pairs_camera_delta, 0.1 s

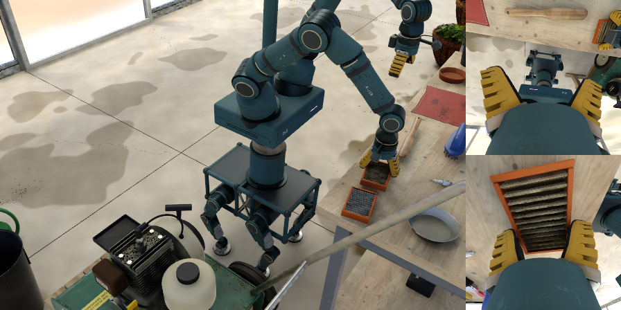R 475 45 1375, 1 78 62, -89 -27 36, 70. L 559 -285 1406, 1 79 62, -63 49 -61, 87. Camera 1819, -1 -79 -62

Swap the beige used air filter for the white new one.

R: position x=-1 y=+9 z=+7 rotation rx=-0.1 ry=+0.0 rz=+0.0 grip=-10 | L: position x=+0 y=+0 z=+0 grip=+1
